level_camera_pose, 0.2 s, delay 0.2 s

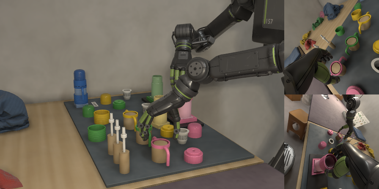R 158 327 1194, -1 100 -1, -16 -1 -99, 52, tips 14 13 124, 21 80 126, 4 80 125, -12 72 122, -27 75 109. L 52 382 893, 0 100 1, 99 0 -16, 68, tips 15 -6 125, 21 -89 125, 4 -88 125, -12 -89 122, -28 -91 108. Base. Camera 470, 0 28 96, 100 1 0
R540582548499600499484499401052t500500500i500500500m500500500r500500500l500500500 L513596473500600501599500484068t500500500i500500500m500500500r500500500l500500500 B500500500

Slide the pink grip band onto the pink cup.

R540592548499600499484499401037t502522497i499485498m500491498 L513595473500600501599500484068i500501500r500499500
